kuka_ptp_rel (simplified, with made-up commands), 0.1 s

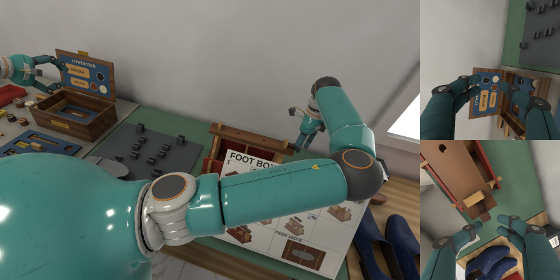R joints 98 107 -79 82 99 -87 36, 443 -608 228, 10 -12 -99, 78 -61 15, 24, tips 0 -21 145, 12 20 146, -12 19 146. L joints 67 115 -34 138 -109 34 -118, 490 249 338, 82 -34 -47, -49 3 -87, 32, tips 0 25 145, 12 -24 146, -12 -24 146. Torso joints 440. Base. Camera -151 -279 711, 75 0 -66, 9 -99 11

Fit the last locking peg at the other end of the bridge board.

R: PTP_REL {A1 0.00, A2 -0.95, A3 0.12, A4 -1.68, A5 -0.18, A6 -0.20, A7 -0.73}
R: GRIP(23.8)
L: PTP_REL {A1 -0.02, A2 0.05, A3 -0.04, A4 -0.02, A5 0.02, A6 -0.09, A7 -0.03}
L: GRIP(32.5)
